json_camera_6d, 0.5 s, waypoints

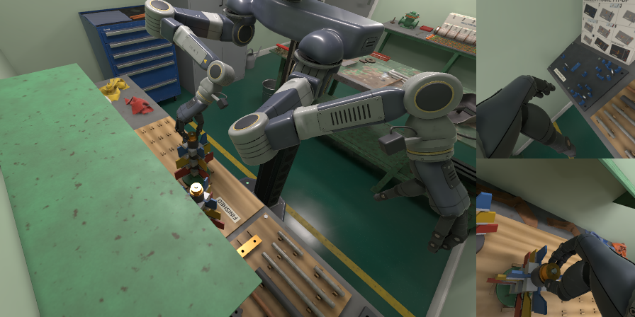R -168 -88 787, -8 68 73, -93 22 -30, 23, tips 14 26 124, 24 64 125, 7 65 126, -10 43 56, -22 42 51. L 326 119 425, -7 67 74, -51 -66 55, 96, tips 15 12 123, 21 -106 124, 4 -106 125, -13 -107 122, -28 -104 102. Base. Camera 791, 7 -67 -74
{"right": {"position": [-0.168, -0.088, 0.787], "rotation": [0.359, 0.704, -0.613, -0.930, 0.217, -0.296], "gripper": 0.023, "thumb": [0.014, 0.026, 0.124], "index": [0.024, 0.064, 0.125], "middle": [0.007, 0.065, 0.126], "ring": [-0.010, 0.043, 0.056], "little": [-0.022, 0.042, 0.051]}, "left": {"position": [0.326, 0.119, 0.425], "rotation": [-0.855, 0.340, -0.392, -0.514, -0.658, 0.551], "gripper": 0.096, "thumb": [0.015, 0.012, 0.123], "index": [0.021, -0.106, 0.124], "middle": [0.004, -0.106, 0.125], "ring": [-0.013, -0.107, 0.122], "little": [-0.028, -0.104, 0.102]}, "base": [0.000, 0.000, 0.000]}

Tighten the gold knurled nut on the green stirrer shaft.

{"right": {"position": [-0.167, -0.086, 0.786], "rotation": [0.274, 0.723, -0.634, -0.959, 0.153, -0.240], "gripper": 0.009, "thumb": [0.018, 0.043, 0.120], "index": [0.022, 0.056, 0.123], "middle": [0.006, 0.055, 0.122], "ring": [-0.011, 0.044, 0.055], "little": [-0.021, 0.041, 0.051]}, "left": {"position": [0.325, 0.119, 0.424], "rotation": [-0.855, 0.340, -0.392, -0.514, -0.658, 0.551], "gripper": 0.096, "thumb": [0.015, 0.012, 0.123], "index": [0.021, -0.106, 0.124], "middle": [0.004, -0.106, 0.125], "ring": [-0.013, -0.107, 0.122], "little": [-0.028, -0.104, 0.102]}, "base": [0.000, 0.000, 0.000]}
